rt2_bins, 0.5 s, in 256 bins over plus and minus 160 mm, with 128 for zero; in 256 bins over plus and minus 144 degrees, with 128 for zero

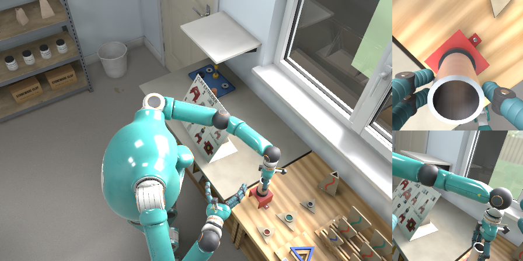R 306 -238 445, 37 93 -7, 89 -34 29, 126, tips 0 -75 146, 12 74 147, -12 74 147. L 537 -67 165, 2 0 -100, -30 -96 0, 51, tips 0 35 146, 12 -33 147, -12 -33 147. Base. Camera 125 -933 1665, 6 63 -78, 100 -8 1

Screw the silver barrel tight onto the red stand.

0 128 128 128 128 128 128 0 128 128 128 128 128 128 128 128 128 129 129 128 127 128 182 152 128 128 128 128 128 128 128 128 128 128 128 128
